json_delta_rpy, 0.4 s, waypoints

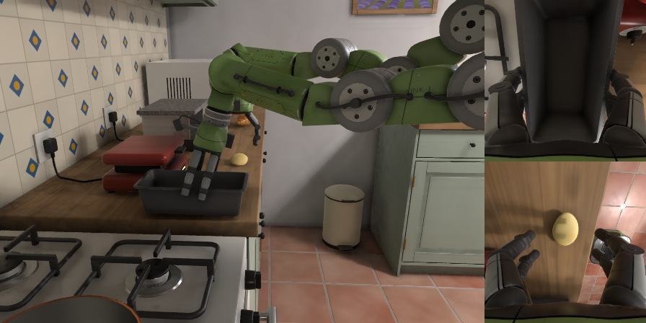R 594 -517 986, 0 0 -100, -100 -7 0, 90, tips 18 -53 147, 18 53 146, -18 53 146, -18 -53 146. L 656 -164 973, 28 0 -96, 0 -100 0, 124, tips 18 72 146, 18 -68 147, -18 -68 147, -18 70 146. Camera 498 628 1278, 7 -95 -30, -100 -7 -1

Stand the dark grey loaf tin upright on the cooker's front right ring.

{"right": {"position": {"x": -0.6, "y": 0.4, "z": 0.9}, "thumb": {"thumb_x": 0.0, "thumb_y": -0.2, "thumb_z": 0.0}, "index": {"index_x": 0.0, "index_y": -0.1, "index_z": 0.8}, "middle": {"middle_x": 0.0, "middle_y": 0.2, "middle_z": 0.8}, "ring": {"ring_x": 0.0, "ring_y": 0.1, "ring_z": 0.8}}, "left": {"position": {"x": 4.7, "y": 52.4, "z": 52.0}, "rotation": {"roll": -0.2, "pitch": -0.5, "yaw": 0.0}, "grip": 0.87, "thumb": {"thumb_x": 0.1, "thumb_y": -17.8, "thumb_z": 4.6}, "index": {"index_x": 0.0, "index_y": 33.1, "index_z": 4.6}, "middle": {"middle_x": 0.0, "middle_y": 31.7, "middle_z": 4.9}, "ring": {"ring_x": 0.0, "ring_y": -36.4, "ring_z": 5.8}}}
